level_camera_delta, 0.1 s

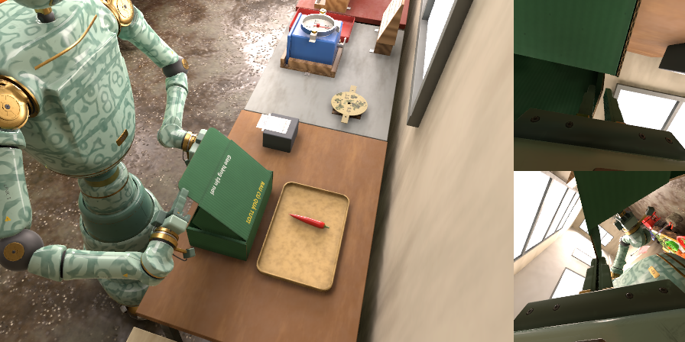R -190 862 650, 22 -7 97, -59 78 19, 2. L -80 971 894, 95 12 -29, 29 -1 96, 17. Base. Camera 1113, 1 76 65, 100 -1 0

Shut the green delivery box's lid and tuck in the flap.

R494514502491500472498 L476493522505505502500 B500500500
